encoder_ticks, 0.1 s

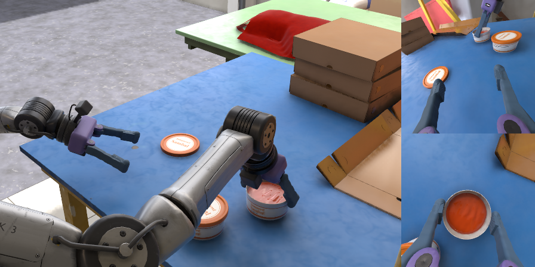R joints 53 37 -40 64 -129 69 4, 691 -383 52, 47 7 -88, 14 -99 -1, 90. L joints 36 12 -56 88 -153 30 10, 570 -92 65, 60 -72 -35, -77 -64 0, 100. Torso joints 130. Camera 71 -792 619, 62 60 -52, 70 -72 1
2653,2463,1595,2773,582,2836,2090,90,2459,2185,1408,3055,307,2391,2158,100,130

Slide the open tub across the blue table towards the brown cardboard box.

2656,2488,1605,2739,583,2820,2091,80,2458,2185,1408,3055,306,2391,2158,100,130
